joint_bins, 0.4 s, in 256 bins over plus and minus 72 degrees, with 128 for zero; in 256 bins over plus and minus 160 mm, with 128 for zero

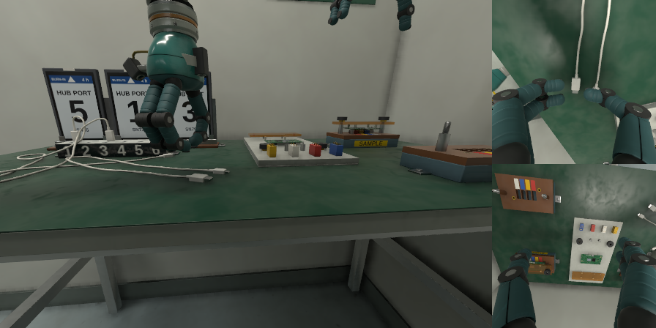R joints 159 85 -103 84 -63 108 122, 505 -339 272, 0 0 -100, 0 100 0, 126, tips 0 -75 146, 12 74 147, -12 74 147. L joints 133 45 -88 101 106 -80 -128, 468 0 50, -1 -2 -100, 87 -50 0, 25, tips 0 22 129, 12 -21 130, -12 -20 130. Torso joints 333. Base. Camera 180 -22 102, 94 -23 -26, -24 -97 0

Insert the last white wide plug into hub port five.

128 128 128 128 128 128 128 255 128 128 128 128 128 128 128 128 128 126 128 127 132 121 133 132 51 128 128 128 128 128 128 128 128 128 128 128 128 128
